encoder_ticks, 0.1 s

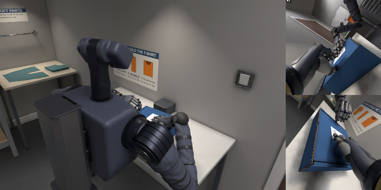R joints 22 17 -30 120 -132 82 154, 442 -10 865, 18 14 -97, 27 94 19, 30, tips 55 104 74, 26 144 96, 3 154 101, -18 145 97, -40 122 86. L joints 13 70 -27 110 -32 49 73, 436 197 924, 35 -63 -70, 11 77 -63, 24, tips 15 -28 123, 21 -67 126, 4 -67 125, -12 -68 122, -27 -69 109. Torso joints 647. Base. Camera -316 -515 1549, 67 59 -44, 67 -75 1
2303,2245,1708,3416,550,2976,3795,30,55,104,74,26,144,96,3,154,101,-18,145,97,-40,122,86,2197,2841,1741,3301,1678,2608,2877,24,15,-28,123,21,-67,126,4,-67,125,-12,-68,122,-27,-69,109,647,0,0,2048

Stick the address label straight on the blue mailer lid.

2311,2252,1706,3403,547,2995,3798,15,56,104,74,25,137,103,4,140,115,-18,144,98,-40,123,86,2200,2829,1732,3285,1671,2615,2876,52,22,0,125,21,-67,126,4,-67,125,-12,-68,122,-27,-69,109,646,0,0,2048
